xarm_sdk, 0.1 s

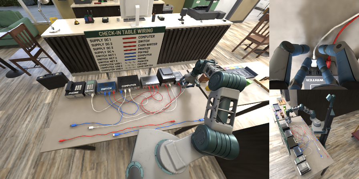R 673 -132 38, 9 5 -99, 32 94 8, 31, tips 0 -28 157, 28 0 157, 0 21 158, -21 0 159. Base. Head 16 54. Camera 10 183 719, 57 16 -81, 28 -96 0
arm.set_servo_cartesian([673.3, -131.5, 37.8, 175.7, 4.0, 160.7])
arm.set_gripper_position(162)
arm.move_thumb(0.0, -28.5, 157.3)
arm.move_index(27.9, 0.0, 157.4)
arm.move_middle(0.0, 21.1, 158.3)
arm.move_ring(-20.9, 0.0, 158.5)
base.move(0.0, 0.0, 0.0)
head.move(16.0, 53.9)

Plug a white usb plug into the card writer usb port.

arm.set_servo_cartesian([675.0, -130.1, 37.7, 175.6, 4.2, 160.7])
arm.set_gripper_position(100)
arm.move_thumb(0.0, -16.5, 157.3)
arm.move_index(15.9, 0.0, 157.4)
arm.move_middle(0.0, 19.2, 157.3)
arm.move_ring(-18.0, 0.0, 157.5)
